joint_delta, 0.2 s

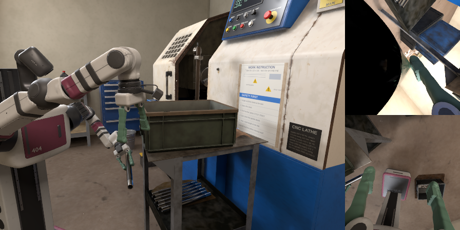R joints 113 13 8 -156 116 -160, 548 -35 968, 4 4 -100, -8 -100 -5, 100. L joints -59 63 113 -22 22 -163, 239 367 622, 70 -44 -57, 72 46 53, 29. Torso joints 494. Camera 879 -545 1151, -37 90 -21, 93 38 1

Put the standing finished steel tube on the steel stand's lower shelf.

R496499507501504502500 L485513519542488463471 T472
